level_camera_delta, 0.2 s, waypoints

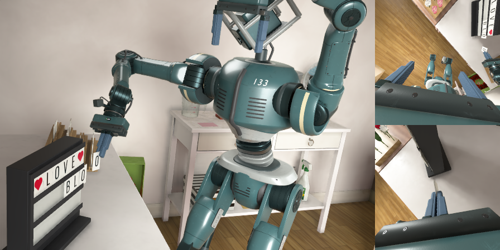R -220 478 1241, -16 78 -61, -95 6 32, 2. L 127 81 1025, 0 100 0, -79 0 61, 110. Base. Camera 637, 3 28 96, 99 -11 0

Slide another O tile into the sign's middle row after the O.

R498500450496490508498 L500500500500500500500 B500500500
